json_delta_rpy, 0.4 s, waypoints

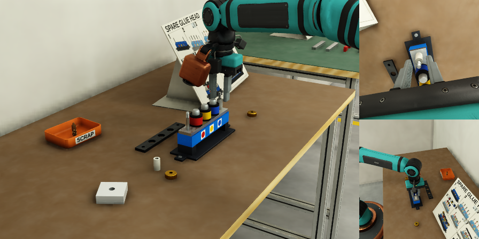R 503 -370 109, 0 0 -100, -97 24 0, 30. Camera 205 878 573, 29 -87 -39, -95 -31 -1

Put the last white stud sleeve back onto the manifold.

{"arm": {"position": {"x": 23.3, "y": 70.4, "z": 45.9}, "rotation": {"roll": -0.1, "pitch": 0.0, "yaw": 0.0}}}
